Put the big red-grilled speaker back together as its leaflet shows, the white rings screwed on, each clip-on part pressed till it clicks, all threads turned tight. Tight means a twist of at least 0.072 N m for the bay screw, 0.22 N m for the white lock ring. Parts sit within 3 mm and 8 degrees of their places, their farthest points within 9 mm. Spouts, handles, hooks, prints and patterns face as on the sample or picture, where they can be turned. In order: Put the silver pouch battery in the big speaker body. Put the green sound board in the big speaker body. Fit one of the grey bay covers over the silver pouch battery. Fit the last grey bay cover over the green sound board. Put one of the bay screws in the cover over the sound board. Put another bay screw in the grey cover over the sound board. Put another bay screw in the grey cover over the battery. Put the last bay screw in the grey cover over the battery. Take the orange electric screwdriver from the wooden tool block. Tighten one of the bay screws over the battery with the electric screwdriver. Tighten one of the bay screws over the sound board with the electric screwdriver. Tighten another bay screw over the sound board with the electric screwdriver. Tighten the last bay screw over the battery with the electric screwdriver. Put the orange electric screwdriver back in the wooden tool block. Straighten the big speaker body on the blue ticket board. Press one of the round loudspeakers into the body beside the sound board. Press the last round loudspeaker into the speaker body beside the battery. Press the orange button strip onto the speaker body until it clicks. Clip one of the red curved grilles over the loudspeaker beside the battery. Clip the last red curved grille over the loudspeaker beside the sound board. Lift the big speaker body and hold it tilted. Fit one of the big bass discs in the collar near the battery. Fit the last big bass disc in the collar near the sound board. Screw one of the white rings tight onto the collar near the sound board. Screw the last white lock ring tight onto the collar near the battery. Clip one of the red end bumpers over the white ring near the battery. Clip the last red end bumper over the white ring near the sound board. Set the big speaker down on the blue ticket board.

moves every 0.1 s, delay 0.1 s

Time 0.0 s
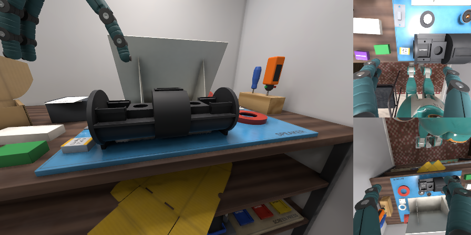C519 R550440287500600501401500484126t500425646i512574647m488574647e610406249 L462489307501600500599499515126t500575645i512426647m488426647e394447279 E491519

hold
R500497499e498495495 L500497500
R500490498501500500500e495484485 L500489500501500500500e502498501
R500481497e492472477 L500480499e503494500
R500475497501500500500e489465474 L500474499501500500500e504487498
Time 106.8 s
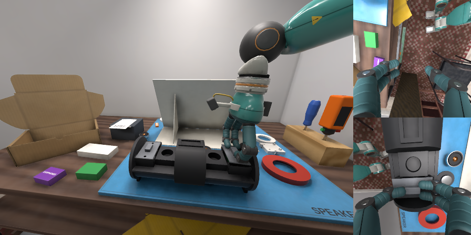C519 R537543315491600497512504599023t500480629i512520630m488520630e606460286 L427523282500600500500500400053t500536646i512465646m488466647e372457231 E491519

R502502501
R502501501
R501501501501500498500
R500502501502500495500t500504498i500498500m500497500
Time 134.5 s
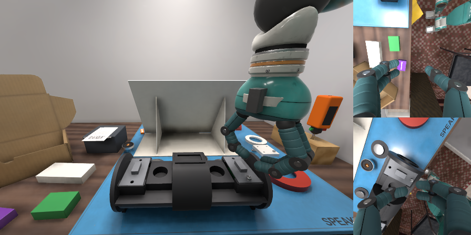C519 R536532298500600500561500421014t500484629i512515631m488515631e603445283 L427523282500600500500500400053t500536646i512465646m488466647e372457231 E491519

R529496526500468501500
R533502529500463500500
R533505530500462500500
R533508529500461500500
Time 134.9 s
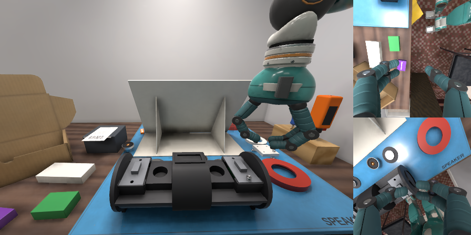C519 R550532310500600500593500462014t500484629i512515631m488515631e612446278 L427523282500600500500500400053t500536646i512465646m488466647e372457231 E491519

R532511529500461500500
R532513529500461500500e507509497
R532514529500462500500e505508498
R532514529501461501500e504510499
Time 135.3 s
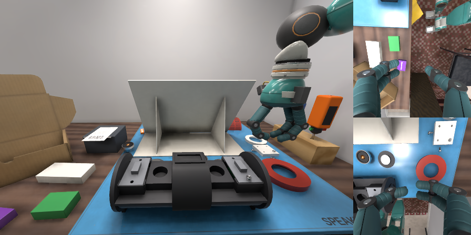C519 R563537322500600500599500512014t500484629i512515631m488515631e615450276 L427523282500600500500500400053t500536646i512465646m488466647e372457231 E491519

R532515528501461501500
R532515528500461500500
R532514529500461500500
R532514529501462500500
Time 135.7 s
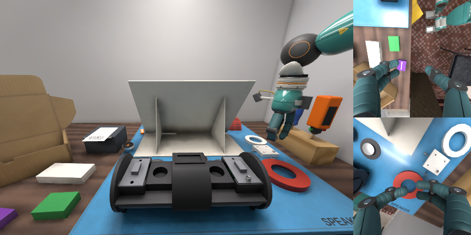C519 R579544336500600499571501570014t500484629i512515631m488515631e616457277 L427524282500600500500500400053t500536646i512465646m488466647e372458231 E491519

R531515529501462501500
R531515528500461501500
R526515527501463500500
R507515520501473500500
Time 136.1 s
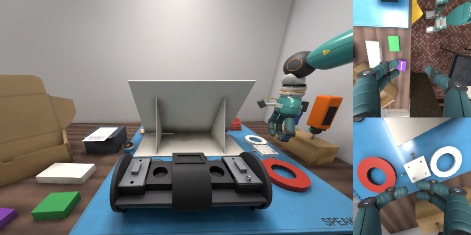C519 R592551348499600499522501597014t500484629i512515631m488515631e613466281 L427524282500600500500500400053t500536646i512465646m488466647e372458230 E491519

R486514512501484500500e484509513
R473512507501493499500
R471510503
R477508501
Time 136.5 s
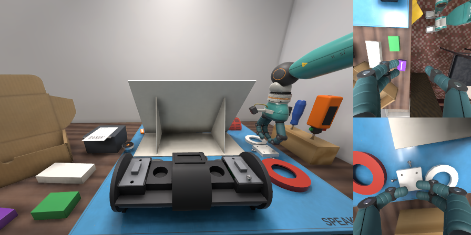C519 R585556352500600500508500600014t500484629i512515631m488515631e607469286 L427523282500600500500500400053t500536646i512465646m488466647e372458231 E491519

R485505500500500500500
R493502500
R498500500
R500500500
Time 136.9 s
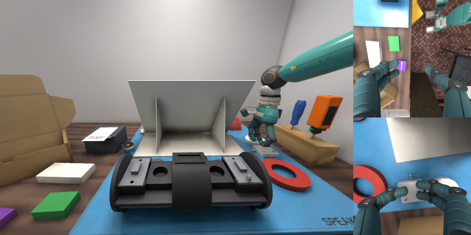C519 R579558352500600500508500600014t500484629i512515631m488515631e604470288 L427523282500600500500500400053t500536646i512465646m488466647e372457231 E491519

hold
R501500500
R506498500
R512495499
R519492499
R525490499
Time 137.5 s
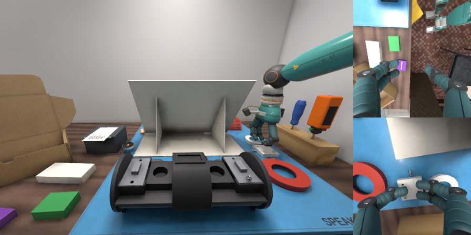C519 R582556352500600500508500600014t500484629i512515631m488515631e605470287 L427523282500600500500500400053t500536646i512465646m488466647e372458231 E491519

R528488499500501500500
R526489499500505500500
R518493499500518500500
R510497499500531500500
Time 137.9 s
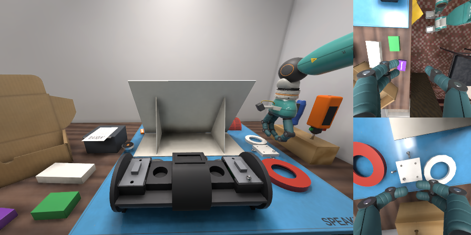C519 R594551351500600500515500599014t500484629i512515631m488515631e611467283 L427523282500600500500500400053t500536646i512465646m488466647e372458231 E491519

R504500499500537500500
R501501499500539499500e499495501
R499501499499539499500
R499501499500539500500
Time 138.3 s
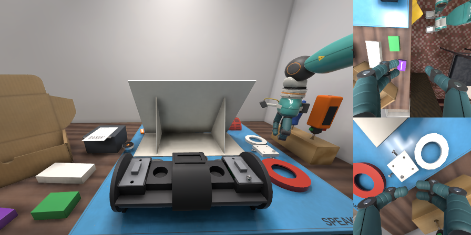C519 R596551351500600500560500580014t500484629i512515631m488515631e611466283 L427523282500600500500500400053t500536646i512465646m488466647e372457231 E491519

R499502499500539500500
R499502498500539500500
R498502499500539499500
R498502499500539499500
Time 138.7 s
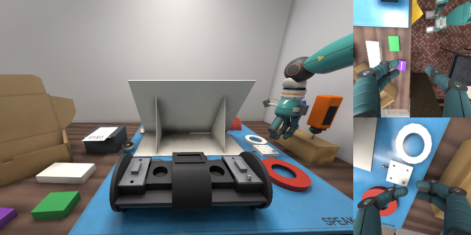C519 R595552350500600500597500526014t500484629i512515631m488515631e611465283 L427523282500600500500500400053t500536646i512465646m488466647e372457231 E491519

R497503499499539500500e496496502
R498503499499539500500
R497502499500539499500
R497503498500539499500
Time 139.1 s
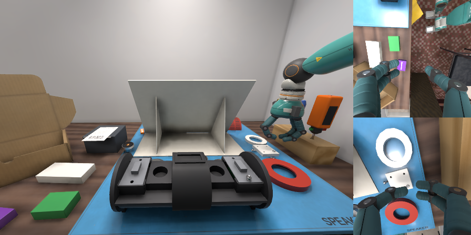C519 R595553350500600500594500467014t500484629i512515631m488515631e610464284 L427523282500600500500500400053t500536646i512465646m488466647e372457231 E491519

R497503499500539500500
R498502499500538500500
R498502499500539499500
R497502499500539499500
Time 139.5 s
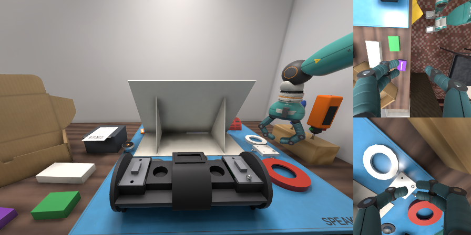C519 R593554349500600500560500420014t500484629i512515631m488515631e609463284 L427523282500600500500500400053t500536646i512465646m488466647e372457231 E491519

R497503499500539500500e495496503
R498503499500539500500
R498502499500539500500
R497503499500539500500
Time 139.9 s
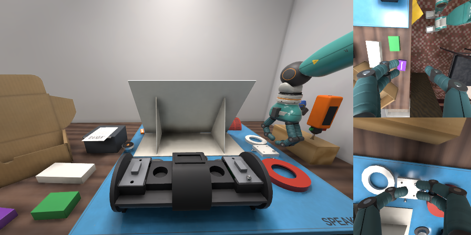C519 R592555349500600500505500400014t500484629i512515631m488515631e608462285 L427523282500600500500500400053t500536646i512465646m488466647e372458231 E491519

R497502499499539500500
R497502498499539500500
R498502499500539499500
R498503499500539499500
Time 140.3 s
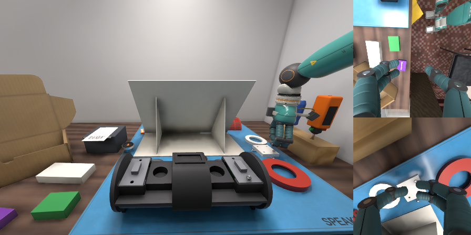C519 R591556348500600500448500415014t500484629i512515631m488515631e606461285 L427523282500600500500500400053t500536646i512465646m488466647e372457231 E491519

R497502499500537500500
R498502499500534500500e495495503
R499502499500526500500
R499501499500517500500
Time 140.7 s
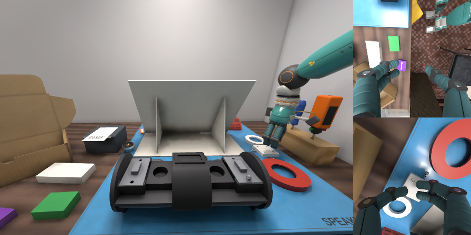C519 R590557348500600500412500453014t500484629i512515631m488515631e605459286 L427523282500600500500500400053t500536646i512465646m488466647e372457231 E491519

R499500500500508500500
hold
hold
hold
R501504500
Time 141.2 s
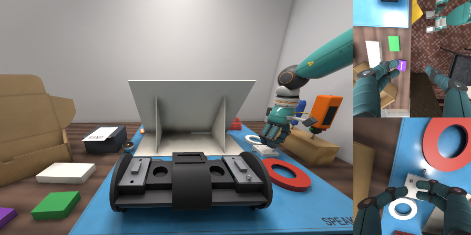C519 R590558348500600500407500463014t500484629i512515631m488515631e605459286 L427523282500600500500500400053t500536646i512465646m488466647e372457231 E491519

R501509500
R501510500
R500509500
R500508500
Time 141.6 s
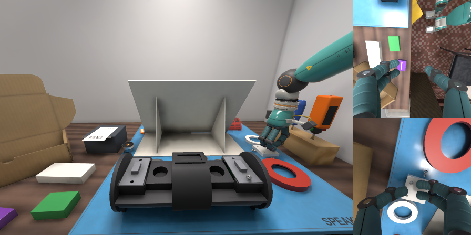C519 R590561348500600500407500463014t500484629i512515631m488515631e604461287 L427523282500600500500500400053t500536646i512465646m488466647e372457231 E491519

R500507499
R500504500500501499500
hold
R500500500500500500500
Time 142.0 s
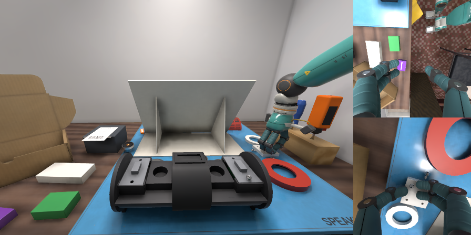C519 R590563348501600500407500463014t500484629i512515631m488515631e603463288 L427523282500600500500500400053t500536646i512465646m488466647e372457231 E491519

hold
hold
R500501500
hold
R500502500
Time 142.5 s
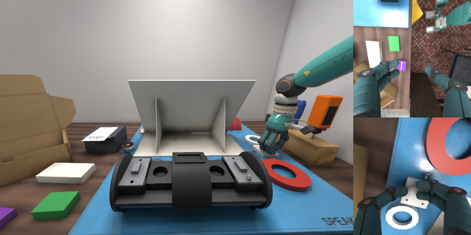C519 R590564348500600500407500463014t500484629i512515630m488515630e604463288 L427523282500600500500500400053t500536646i512465646m488466647e372457231 E491519

Rm500501500
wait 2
R500501500t500505501i500495501m500496501
hold
Ri500495500m500495500
Rt500504500i500495500m500495500
R500501500i500495500m500495500
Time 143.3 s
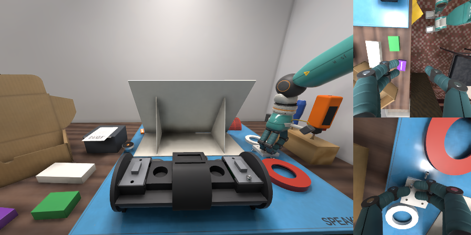C519 R590563348500600500407500463005t500489629i512510631m488511630e603463288 L427523282500600500500500400053t500536646i512465646m488466647e372457231 E491519

Rt500501500i500498500m500495500
Rt500499500m500500499
Rt500501498i500498498m500500499
Rt500502498m500500499
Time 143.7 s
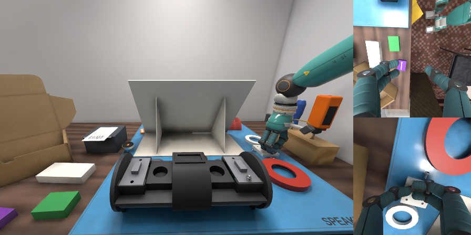C519 R590563348500600500407500463001t500489629i512508631m488507630e603463288 L427523282500600500500500400053t500536646i512465646m488466647e372457231 E491519

Rt500503499i500497499
hold
hold
R500498500m500499500
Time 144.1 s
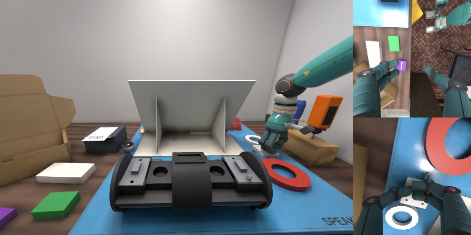C519 R590563348500600500407500463000t500490629i512508630m488507629e603463288 L427523282500600500500500400053t500536646i512465646m488466647e372457231 E491519

R500497500
R500495500
R500495500
hold
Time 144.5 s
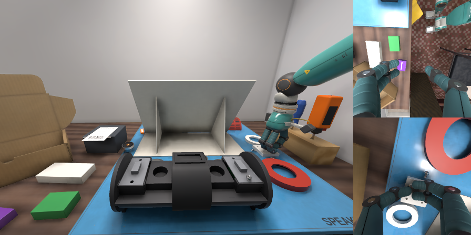C519 R590562347500600500407500463000t500490629i512508631m488506629e604462287 L427523282500600500500500400053t500536646i512465646m488466647e372457231 E491519

hold
hold
R500495500
R500488499
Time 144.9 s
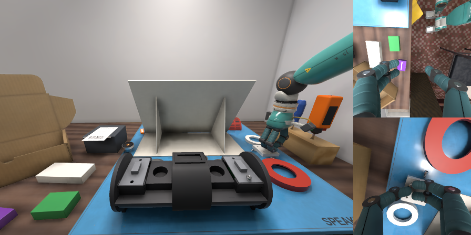C519 R590561348500600500407500463000t500490629i512508631m488506629e604461287 L427523282500600500500500400053t500536646i512465646m488466647e372457231 E491519

R500478496
R499470491499500500500
R496465480499500499500
R493464467498500498500
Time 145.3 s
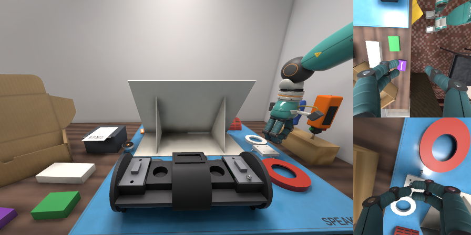C519 R589550345500600499407500463000t500490629i512508631m488506629e607455284 L427523282500600500500500400053t500536646i512465646m488466647e372457231 E491519

R490463461498499498500e522474474
R487465461498499498500
R477472466498499498500
R463479472498500498500
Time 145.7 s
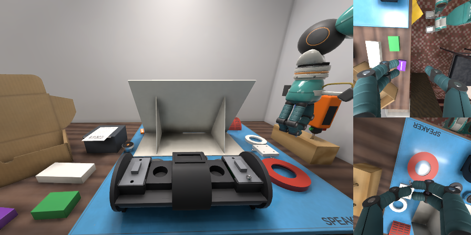C519 R582534327504600498407503462000t500490629i512508631m488506629e615441272 L427523282500600500500500400053t500536646i512465646m488466647e372457231 E491519

R453489481497500498500
R447497488498500498500t500503499i500496498m500499500
R445501490498500498500
R445500489498499499500e462493522
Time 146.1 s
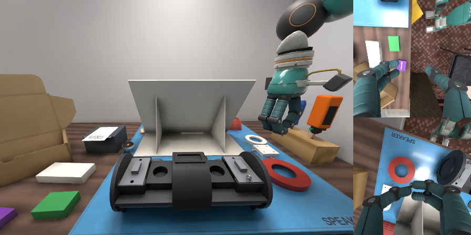C519 R563531320507600495408504462000t500490629i512508631m488505629e609438276 L427523282500600500500500400053t500536646i512465646m488466647e372457231 E491519

R447500489498499499500
R449501490498500498500
R459507492
R472513494
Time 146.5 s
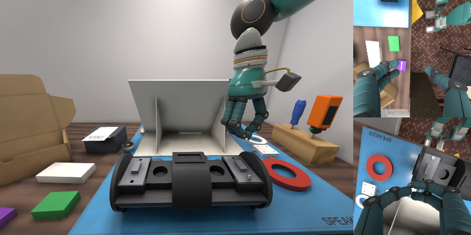C519 R538532315510599492408506461000t500491630i512508631m488505629e588436287 L427523282500600500500500400053t500536646i512465646m488466647e372457231 E491519

R486515496
R496512498
R501506499500500500500
hold
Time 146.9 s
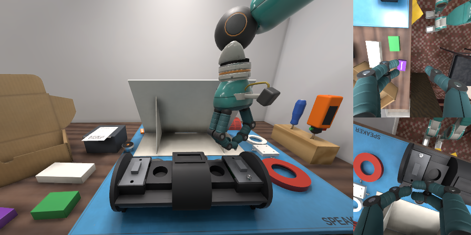C519 R534537314509599492408506462000t500491630i512508631m488505629e585438290 L427523282500600500500500400053t500536646i512465646m488466647e372457231 E491519

hold
R499503502
R498505503
R498507502
R500508501
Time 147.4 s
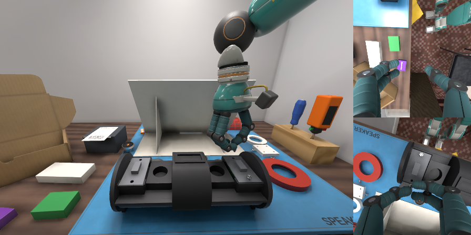C519 R534538315510599492408506461000t500491630i512508631m488505629e584440290 L427523282500600500500500400053t500536646i512465646m488466647e372457231 E491519

R501508500
R501507500
hold
hold
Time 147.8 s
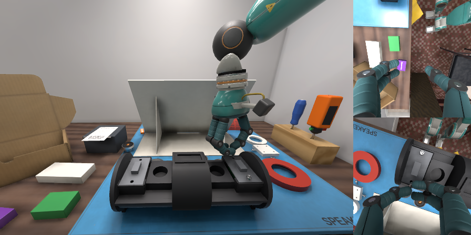C519 R534541315510599492408506461000t500491630i512508631m488505629e583441291 L427523282500600500500500400053t500536646i512465646m488466647e372457231 E491519

hold
hold
R499500500
hold
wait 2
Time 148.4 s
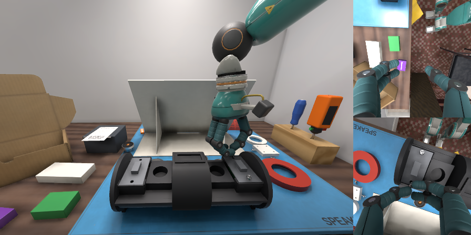C519 R534542315509599492408506461000t500491630i512508631m488505629e583441291 L427523282500600500500500400053t500536646i512465646m488466647e372457231 E491519

R500501500
R501502499
R501502500
R500502500
R500503501
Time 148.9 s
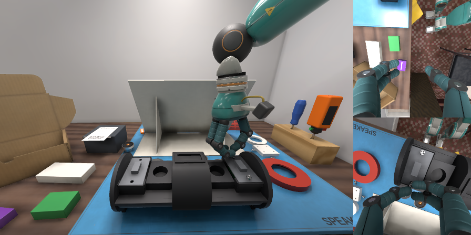C519 R534542315510599492408506461000t500491630i512508631m488505629e583441291 L427523282500600500500500400053t500536646i512465646m488466647e372457231 E491519

R500503501
hold
hold
hold
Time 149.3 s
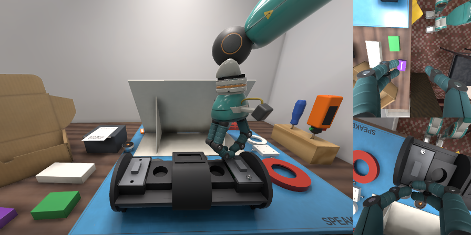C519 R534543315510599492408506461000t500491630i512508631m488505629e583442292 L427523282500600500500500400053t500536646i512465646m488466647e372457231 E491519

R500501499
R500502499
R500502500
R500501500
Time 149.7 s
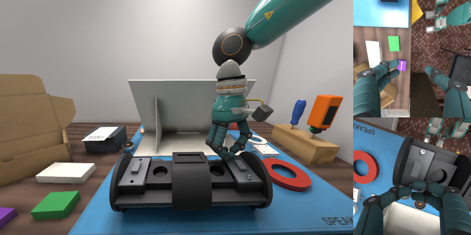C519 R534544315510599492408506461000t500491630i512508631m488505629e583442292 L427523282500600500500500400053t500536646i512465646m488466647e372457231 E491519

hold
hold
R501501500
R501502500
R500502500
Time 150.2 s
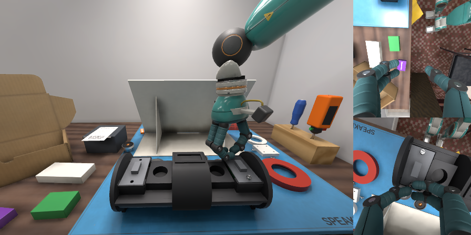C519 R534544315509599492408506461000t500491630i512508631m488505629e583443292 L427523282500600500500500400053t500536646i512465646m488466647e372457231 E491519

Ri500495497m500499500
hold
Rt500501499i500496498m500501500
Ri500497498m500501500
Rt500501500i500499500
Rt500499500i500501500
Rt500498500i500502500m500502500
Rt500496500i500504500m500503500
Rt500495500i500505500m500505500
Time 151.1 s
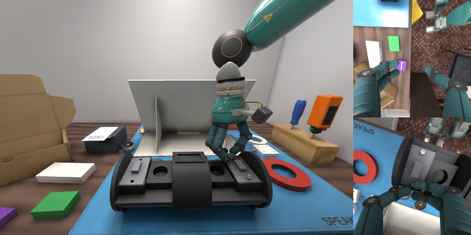C519 R534545315510599492408506461002t500489630i512510631m488507629e583443292 L427523282500600500500500400053t500536646i512465646m488466647e372457231 E491519

Rt500494500i500506500m500508501
R500500500t500496500i500504500
Rt500498500m500505501
hold
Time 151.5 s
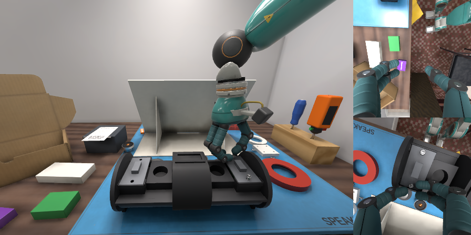C519 R534545315510599492408506461013t500484630i512515631m488513630e583443292 L427523282500600500500500400053t500536646i512465646m488466647e372457231 E491519

hold
Rm500502501
hold
R500497500
R500493500m500502501
R500490500m500501500
R500489500m500500499
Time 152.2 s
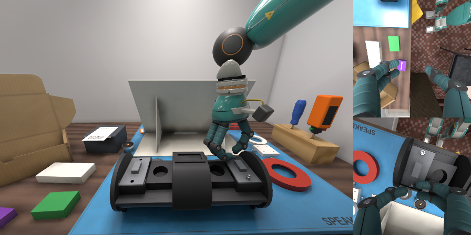C519 R534542315510599492408506461015t500483630i512515631m488516631e583441291 L427523282500600500500500400053t500536646i512465646m488466647e372457231 E491519

R500493500m500499500
hold
hold
R500495501
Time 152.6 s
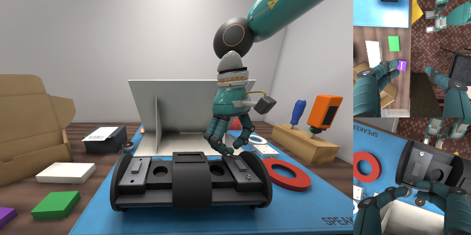C519 R534540315509599492408506461015t500483630i512515631m488515631e584440291 L427523282500600500500500400053t500536646i512465646m488466647e372457231 E491519

R499489501
R500481502500499500500
R503477505500496501500
R517483513500490503500
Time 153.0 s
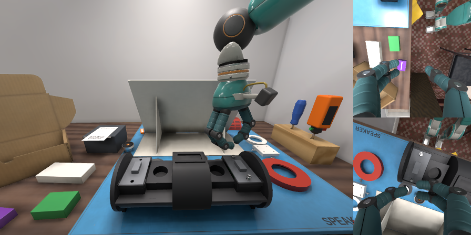C519 R534535315510599492408506461015t500483630i512515631m488515631e585438289 L427523282500600500500500400053t500536646i512465646m488466647e372457231 E491519

R532493520500484504500
R540505524500480505500e530509491
R543513525501477506500e529513491
R543519525502476506500
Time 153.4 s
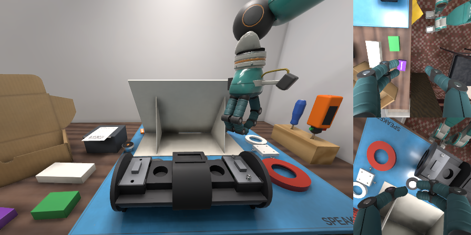C519 R548533324504600495421500438015t500483630i512515631m488515631e599441285 L427523282500600500500500400053t500536646i512465646m488466647e372457231 E491519

R542522525502477505500
R541524524502477505500
R541524524503477505500
R540524524504477505500
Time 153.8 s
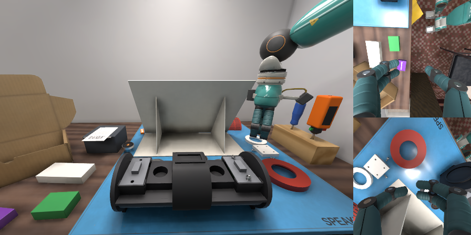C519 R567542335498600498448497415015t500483630i512515631m488515631e608451282 L427523282500600500500500400053t500536646i512465646m488466647e372457231 E491519

R537523524504477504500
R523523524504481503500
R506524522503487502500
R491521518
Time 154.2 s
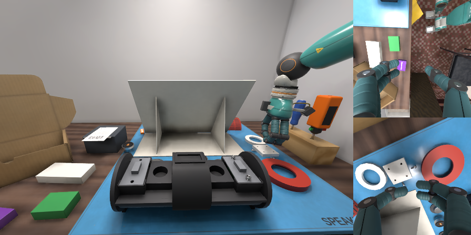C519 R580553346492600501475499403015t500483630i512515631m488515631e608461284 L427523282500600500500500400053t500536646i512465646m488466647e372457231 E491519

R482516514501498500500
R483511510
R489507506
R495503503
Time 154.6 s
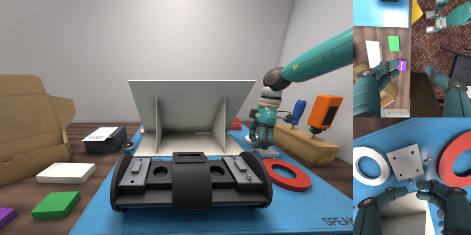C519 R574559351492600502479500402015t500483630i512515631m488515631e602467289 L427523282500600500500500400053t500536646i512465646m488466647e372457231 E491519

hold
hold
hold
R500504499
R501508499
